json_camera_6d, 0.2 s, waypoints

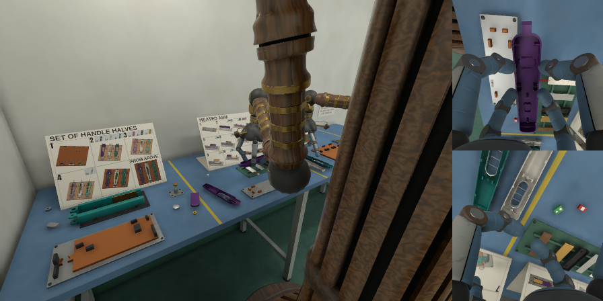R 434 -16 1179, -2 92 39, -97 8 -23, 23, tips 0 -21 163, 146 0 157, 0 21 163, -146 0 157. L 130 43 955, -2 92 39, -99 -8 14, 53, tips 0 36 178, 38 -1 178, 1 -37 178, -36 1 178. Base. Camera 1339, 2 -92 -39
{"right": {"position": [0.434, -0.016, 1.179], "rotation": [0.240, 0.380, -0.893, -0.971, 0.077, -0.228], "gripper": 0.023, "thumb": [0.000, -0.021, 0.163], "index": [0.146, 0.000, 0.157], "middle": [0.000, 0.021, 0.163], "ring": [-0.146, 0.000, 0.157]}, "left": {"position": [0.130, 0.043, 0.955], "rotation": [-0.156, 0.380, -0.912, -0.988, -0.078, 0.137], "gripper": 0.053, "thumb": [0.000, 0.036, 0.178], "index": [0.038, -0.001, 0.178], "middle": [0.001, -0.037, 0.178], "ring": [-0.036, 0.001, 0.178]}, "base": [0.000, 0.000, 0.000]}

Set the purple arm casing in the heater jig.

{"right": {"position": [0.434, -0.017, 1.180], "rotation": [0.240, 0.380, -0.893, -0.971, 0.077, -0.228], "gripper": 0.023, "thumb": [0.000, -0.021, 0.163], "index": [0.146, 0.000, 0.158], "middle": [0.000, 0.021, 0.163], "ring": [-0.146, 0.000, 0.158]}, "left": {"position": [0.147, 0.072, 0.964], "rotation": [-0.242, 0.372, -0.896, -0.970, -0.104, 0.219], "gripper": 0.038, "thumb": [0.000, 0.029, 0.175], "index": [0.028, 0.006, 0.174], "middle": [-0.005, -0.029, 0.175], "ring": [-0.028, -0.005, 0.175]}, "base": [0.000, 0.000, 0.000]}
